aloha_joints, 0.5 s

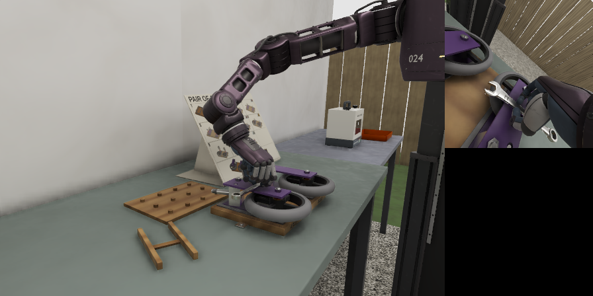R joints 75 30 -110 61 132 -66 -106, 478 -123 74, -3 -2 -100, -50 86 0, 3, tips 15 27 90, 15 49 92, 6 37 54, -8 34 49, -18 34 44. Torso joints 777. Base. Camera 836 448 307, -41 -89 -21, -91 42 1
[1.305, 0.525, -1.921, 1.066, 2.308, -1.155, -1.845, 0.04, 0.015, 0.027, 0.090, 0.015, 0.049, 0.092, 0.006, 0.037, 0.054, -0.008, 0.034, 0.049, -0.018, 0.034, 0.044, 0.777, 0.000, 0.000, 0.000]

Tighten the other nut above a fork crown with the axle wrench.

[1.342, 0.553, -1.913, 1.126, 2.297, -1.165, -1.803, 0.00, 0.016, 0.034, 0.087, 0.016, 0.042, 0.089, 0.006, 0.038, 0.052, -0.008, 0.035, 0.048, -0.018, 0.035, 0.043, 0.777, 0.000, 0.000, 0.000]
